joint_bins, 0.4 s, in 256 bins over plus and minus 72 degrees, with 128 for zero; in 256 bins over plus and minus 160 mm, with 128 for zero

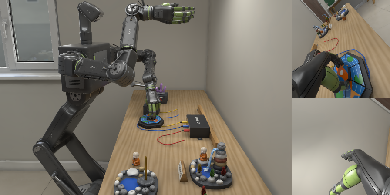R joints 85 20 -32 110 20 -90 142, 558 -93 631, 72 67 15, 69 -69 -23, 96, tips 15 -12 123, 21 106 124, 4 106 125, -13 107 122, -28 104 102. L joints 78 55 -108 128 50 -37 27, 352 99 50, 1 -2 -100, -48 88 -2, 47, tips 15 -15 124, 24 -77 125, 6 -78 125, -10 -42 58, -21 -41 53. Torso joints 424. Base. Camera 753 -1347 579, -27 92 -27, 96 28 -1

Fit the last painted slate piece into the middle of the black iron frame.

128 128 128 128 128 128 128 255 128 128 128 128 128 128 128 128 128 128 128 128 128 128 128 126 127 128 127 126 129 128 87 128 128 128 128 128 128 128 128 128 128 128 128 128 128 128 128 128 128 128
